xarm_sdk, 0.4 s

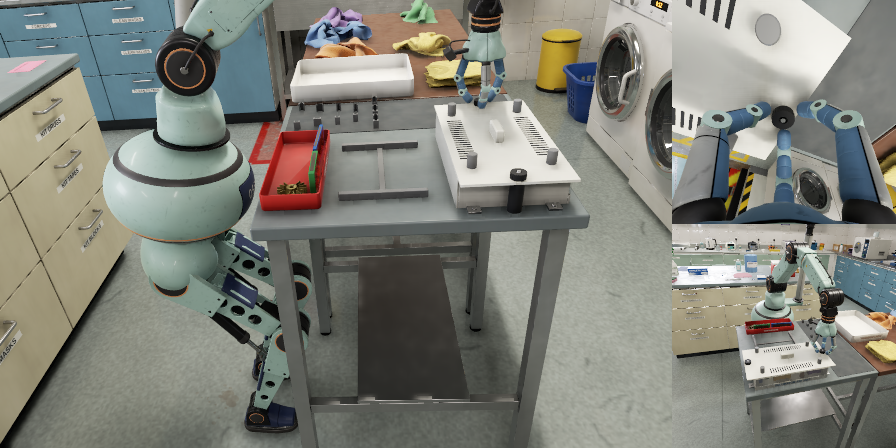R 581 44 76, 0 0 -100, 8 100 0, 35, tips 0 -26 146, 22 13 146, -22 13 146. Base. Camera 276 -1119 513, -3 84 -54, 100 -1 -7
arm.set_servo_cartesian([580.8, 44.4, 76.4, 179.8, 0.1, 175.2])
arm.set_gripper_position(210)
arm.move_thumb(0.0, -25.7, 146.5)
arm.move_index(22.2, 12.6, 146.5)
arm.move_middle(-22.0, 12.9, 146.2)
base.move(0.0, 0.0, 0.0)

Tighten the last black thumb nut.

arm.set_servo_cartesian([580.8, 44.2, 76.1, 179.8, 0.0, 229.9])
arm.set_gripper_position(201)
arm.move_thumb(0.0, -23.2, 146.5)
arm.move_index(20.1, 11.5, 146.5)
arm.move_middle(-20.5, 11.9, 146.2)
base.move(-0.2, 0.1, 0.0)
